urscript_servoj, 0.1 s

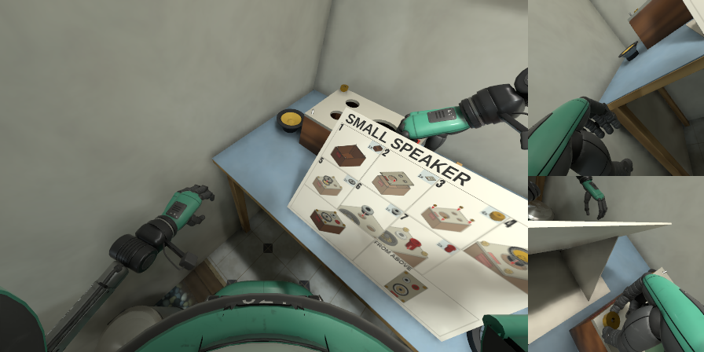R joints 92 86 -95 105 120 -62 -64, 426 -338 154, 0 -1 -100, 30 95 -1, 10, tips 16 28 124, 16 62 126, 7 45 70, -10 42 62, -22 41 56. L joints -32 33 -7 128 14 -22 7, 369 166 -6, 39 -15 -91, -84 35 -41, 46, tips 15 -17 124, 21 -77 125, 4 -77 125, -13 -77 121, -27 -79 109. Torso joints 263. Base. Head 0 50. Camera 122 -10 527, 56 1 -83, 0 -100 -1
servoj([1.6141, 1.4983, -1.6533, 1.8291, 2.0914, -1.0880, -1.1126]) # right
rq_move(227) # right
set_thumb([0.016, 0.028, 0.124]) # right
set_index([0.016, 0.062, 0.126]) # right
set_middle([0.007, 0.045, 0.070]) # right
set_ring([-0.010, 0.042, 0.062]) # right
set_little([-0.022, 0.041, 0.056]) # right
servoj([-0.5508, 0.5781, -0.1240, 2.2316, 0.2512, -0.3858, 0.1244]) # left
rq_move(134) # left
set_thumb([0.015, -0.017, 0.124]) # left
set_index([0.021, -0.077, 0.125]) # left
set_middle([0.004, -0.077, 0.125]) # left
set_ring([-0.013, -0.077, 0.121]) # left
set_little([-0.027, -0.079, 0.109]) # left
set_torso([0.263])
set_base([0.000, 0.000, 0.0000])
set_head([-0.0015, 0.8721])

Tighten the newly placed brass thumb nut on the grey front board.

servoj([1.6147, 1.5003, -1.6528, 1.8315, 2.0896, -1.0888, -1.1102]) # right
rq_move(218) # right
set_thumb([0.016, 0.024, 0.124]) # right
set_index([0.015, 0.066, 0.126]) # right
set_middle([0.007, 0.045, 0.069]) # right
set_little([-0.021, 0.041, 0.055]) # right
servoj([-0.5518, 0.5779, -0.1237, 2.2321, 0.2509, -0.3853, 0.1243]) # left
rq_move(133) # left
set_index([0.021, -0.078, 0.126]) # left
set_middle([0.004, -0.078, 0.125]) # left
set_little([-0.028, -0.079, 0.109]) # left
set_base([0.000, 0.000, 0.0001])
